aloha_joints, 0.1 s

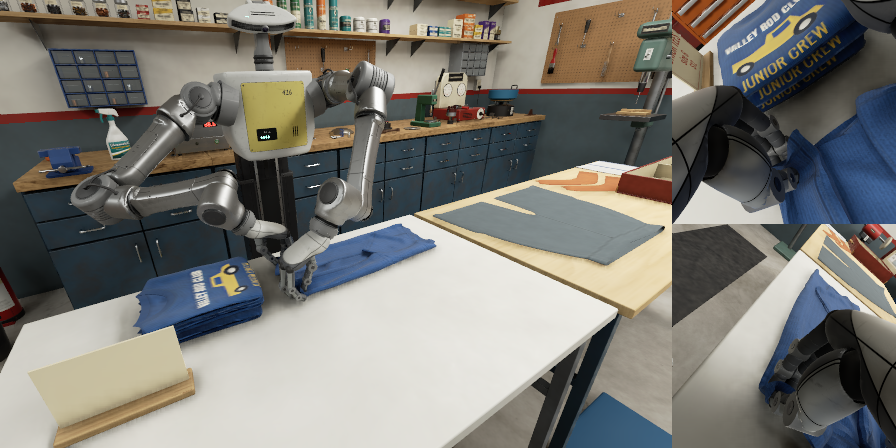R joints 23 54 -37 125 81 -64 -37, 474 -177 17, 0 10 -100, 0 100 10, 2, tips 18 46 131, 25 63 135, 6 66 134, -11 61 132. L joints 100 7 -138 67 28 23 78, 625 -179 16, 0 5 -100, 1 100 5, 1, tips 18 -46 131, 25 -63 135, 6 -63 135, -11 -58 132. Torso joints 719. Base. Camera 1194 -411 450, -79 46 -41, 51 86 -3
[1.742, 0.118, -2.410, 1.168, 0.491, 0.402, 1.355, 0.01, 0.018, -0.046, 0.131, 0.025, -0.063, 0.135, 0.006, -0.063, 0.135, -0.011, -0.058, 0.132, 0.397, 0.946, -0.645, 2.183, 1.417, -1.117, -0.642, 0.02, 0.018, 0.046, 0.131, 0.025, 0.063, 0.135, 0.006, 0.066, 0.134, -0.011, 0.061, 0.132, 0.719, 0.000, 0.000, 0.000]

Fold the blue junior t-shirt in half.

[1.739, 0.116, -2.412, 1.163, 0.491, 0.405, 1.355, 0.00, 0.020, -0.066, 0.122, 0.022, -0.047, 0.129, 0.006, -0.054, 0.132, -0.011, -0.057, 0.132, 0.398, 0.944, -0.648, 2.178, 1.416, -1.120, -0.642, 0.00, 0.019, 0.065, 0.123, 0.023, 0.049, 0.129, 0.006, 0.057, 0.131, -0.011, 0.060, 0.132, 0.719, 0.000, 0.000, 0.000]
